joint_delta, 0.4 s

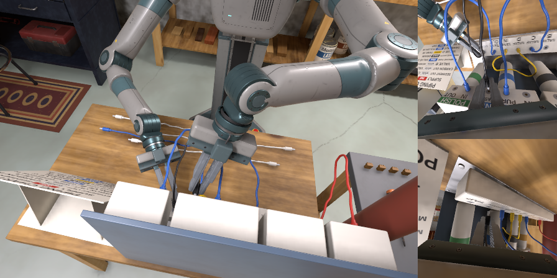R joints 30 37 -48 98 -158 23 25, 738 -133 95, 79 52 -32, -55 84 0, 14. L joints 91 12 -87 76 -101 71 -112, 763 -58 284, 33 -26 -91, 1 96 -27, 13. Torso joints 739. Base. Camera 1005 -23 800, -59 -5 -80, -17 98 6

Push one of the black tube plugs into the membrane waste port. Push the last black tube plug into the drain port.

R495495500484503486489487 L501488499475503502486487 T499 B500500500
